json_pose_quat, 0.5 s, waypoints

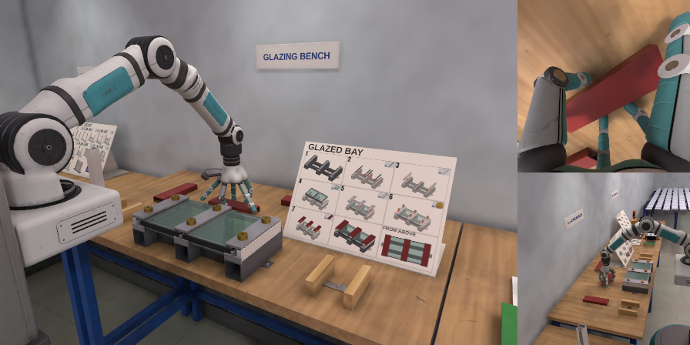R 701 13 18, 0 0 -100, 100 0 0, 72, tips 0 -44 146, 112 -36 130, 26 36 146, -26 35 146, -113 -37 129. Base. Camera -270 -730 512, 80 52 -30, 54 -84 -2
{"arm": {"position": [0.701, 0.013, 0.018], "rotation": [0.001, -0.707, -0.708, 0.001], "gripper": 0.072, "thumb": [0.000, -0.044, 0.146], "index": [0.112, -0.036, 0.130], "middle": [0.026, 0.036, 0.146], "ring": [-0.026, 0.035, 0.146], "little": [-0.113, -0.037, 0.129]}, "base": [0.000, 0.000, 0.000]}

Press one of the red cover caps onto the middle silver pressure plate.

{"arm": {"position": [0.701, 0.013, 0.012], "rotation": [0.000, -0.707, -0.708, 0.000], "gripper": 0.064, "thumb": [0.000, -0.039, 0.141], "index": [0.113, -0.037, 0.129], "middle": [0.023, 0.032, 0.141], "ring": [-0.023, 0.032, 0.141], "little": [-0.114, -0.037, 0.128]}}
